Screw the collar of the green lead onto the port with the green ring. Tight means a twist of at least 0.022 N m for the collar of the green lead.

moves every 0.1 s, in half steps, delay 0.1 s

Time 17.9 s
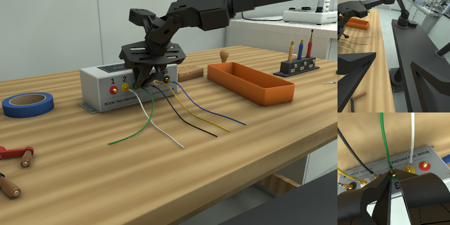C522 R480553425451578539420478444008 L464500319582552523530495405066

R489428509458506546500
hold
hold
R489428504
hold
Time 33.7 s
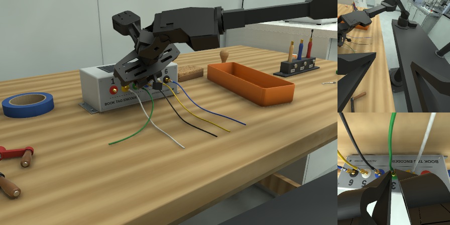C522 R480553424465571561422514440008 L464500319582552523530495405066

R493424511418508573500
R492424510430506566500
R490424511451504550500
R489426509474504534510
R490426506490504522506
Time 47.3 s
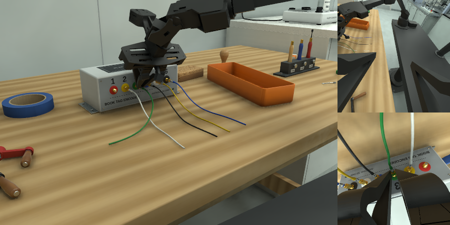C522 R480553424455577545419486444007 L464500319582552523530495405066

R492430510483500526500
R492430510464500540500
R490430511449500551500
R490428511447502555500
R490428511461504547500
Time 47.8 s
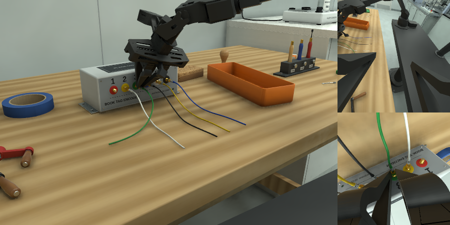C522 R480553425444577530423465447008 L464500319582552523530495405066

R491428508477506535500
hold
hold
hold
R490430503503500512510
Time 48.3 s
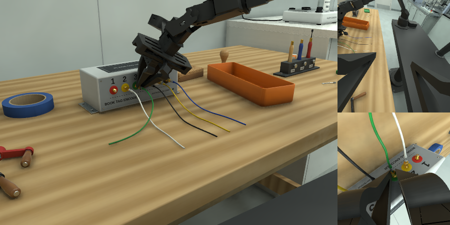C522 R481552425435574519427448456008 L464500319582552523530495405066

R490430503503500512505
R491428505504500511500
R499424505
R507416503
R519398496508500509500
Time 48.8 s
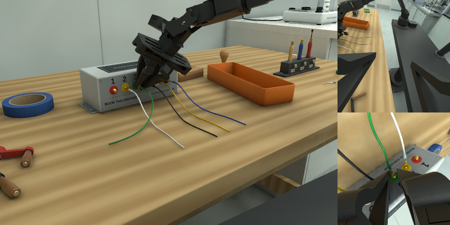C522 R481553425435574519427447457013 L464500319582552523530495405066

R528374485510500505512
R537354461520498498500
R543342435527498491511
R545332412535496484500
R545330403537496480504
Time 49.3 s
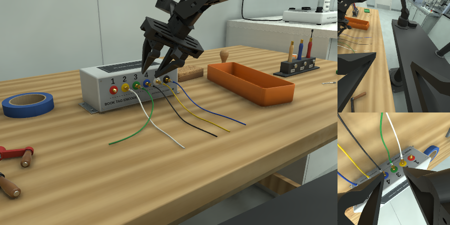C522 R488542419441577524423456454036 L464500319582552523530495405066

R539346414535496484500
R532368432527498491500
R520398460520498498500
hold
hold
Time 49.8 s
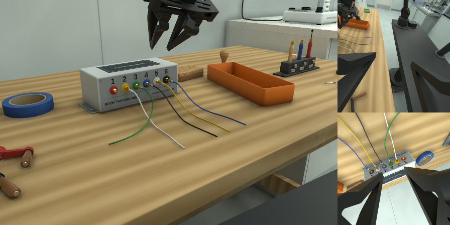C522 R494526405452580536419476446040 L464500319582552523530495405066

R503440498
hold
hold
hold
hold
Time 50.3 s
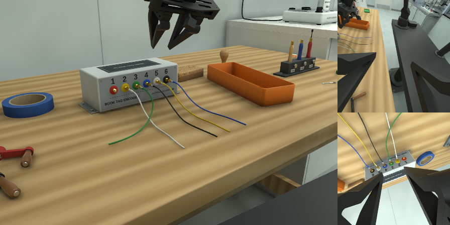C522 R494526405453580537419477446040 L464500319582552523530495405066

hold
hold
hold
hold
hold
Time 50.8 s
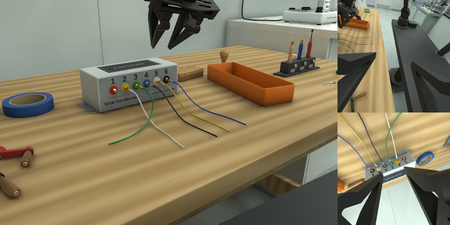C522 R494526405453580537419477446040 L464500319582552523530495405066

done
